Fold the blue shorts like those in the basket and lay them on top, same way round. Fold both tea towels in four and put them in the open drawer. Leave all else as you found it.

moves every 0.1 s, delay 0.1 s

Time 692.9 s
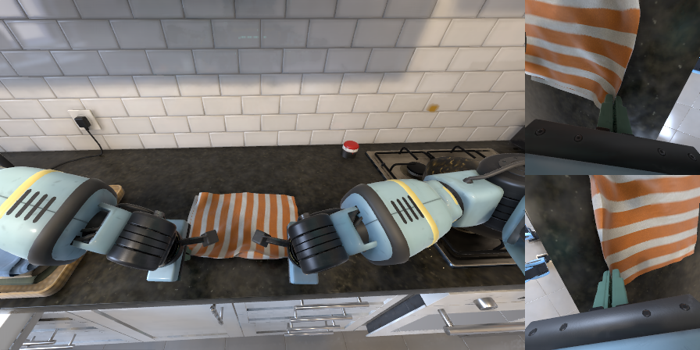C542 R520620305497594535503465594002e595555298 L453620307494594535497534406002e387534289 E500542

L500502498
hold
hold
hold
R500501499499500500510 L500500499499500500510
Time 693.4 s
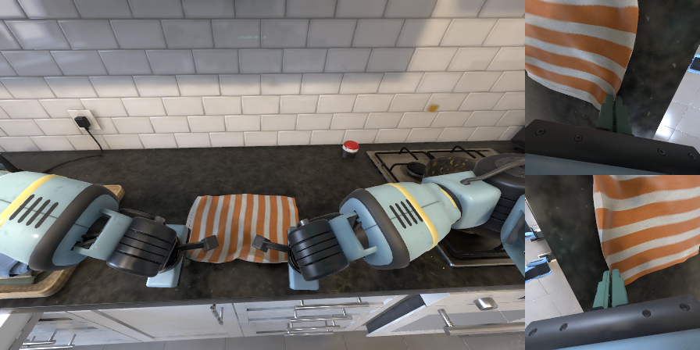C542 R519621304497594534503466594002e595554298 L453621306494594534497534406002e387534290 E500542

R499501498498499500514 L500500498498499500514
R499501498497499500500 L500501498498499500500
R500501498497500499508 L499501498497500500508
R500501498497500499500 L499501498497500500500
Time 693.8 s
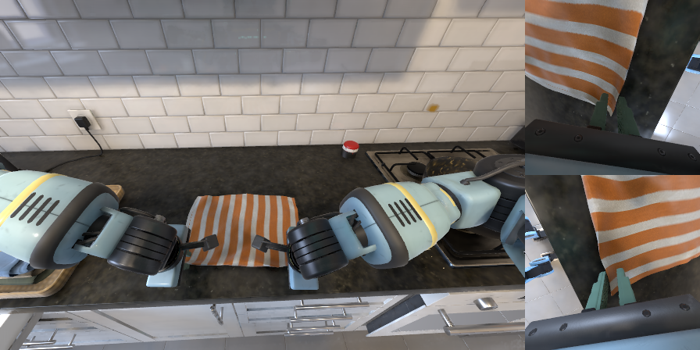C542 R519621303497595531503469595023e595555298 L453621305494595531498531405023e387534289 E500542

R500500498497500500509 L500500499497500500509
R500500499497500500500 L500500499497500500500
R500500499497500500504 L500499499497500500504
R499495499496500500500 L500495500497500499500
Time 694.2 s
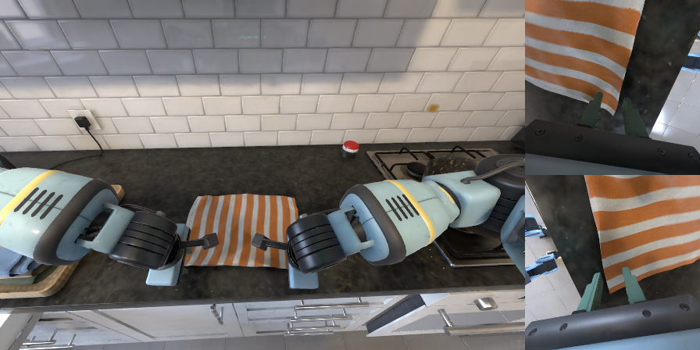C542 R519621303498596527502473596037e595554298 L452621304494596527498527404037e387534289 E500542

R500490499495500500504 L500490499496500499505
R500483500495500500500 L500483499495500499500
R500478499494500500505 L500478499494500500504e497483493
R500476500494500500500 L500476500494500500500e498482493
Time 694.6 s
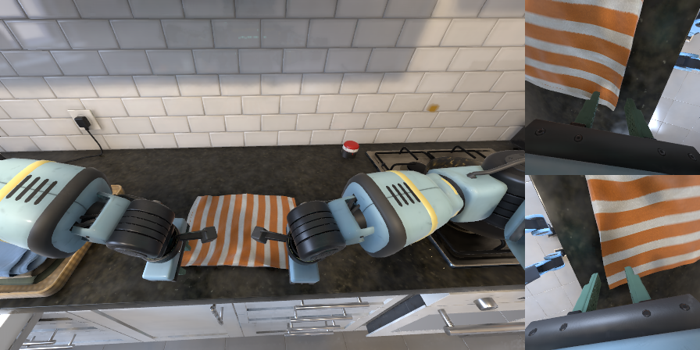C542 R519616302498598520502480598046e596550298 L453616304495598520498520402046e385529287 E500542

R500477500495501501505 L500477501495501499505e497485492
R500480500496506501500 L501481506495506498500e494491492
R498481500497511501504 L502482513496511498504
R497484501497513502500 L503484523496514497500
